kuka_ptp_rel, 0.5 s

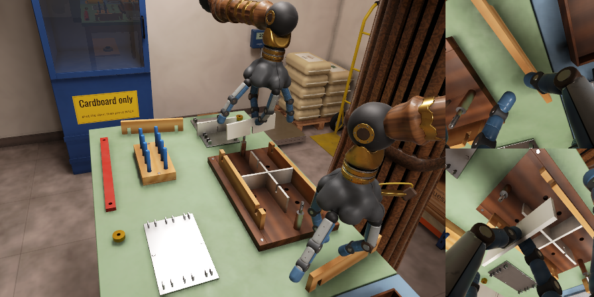R joints 40 64 -113 136 48 -95 8, 408 -50 1033, 13 0 -99, -2 100 0, 0, tips 0 -10 177, 115 0 177, 0 8 178, -116 0 177. L joints 74 85 -135 127 55 -59 -2, 411 359 941, 0 0 -100, -38 92 0, 24, tips 0 22 178, 146 0 157, 0 -22 178, -144 0 159. Torso joints 543. Base. Camera 829 722 1475, -32 -78 -53, -94 35 5

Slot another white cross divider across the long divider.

R: PTP_REL {A1 -7.44, A2 -3.89, A3 -0.03, A4 -6.78, A5 -2.44, A6 0.99, A7 2.75}
L: PTP_REL {A1 -0.47, A2 0.45, A3 -0.20, A4 0.23, A5 0.00, A6 0.29, A7 0.65}
L: GRIP(23.6)
SET_torso({t1 -0.8})
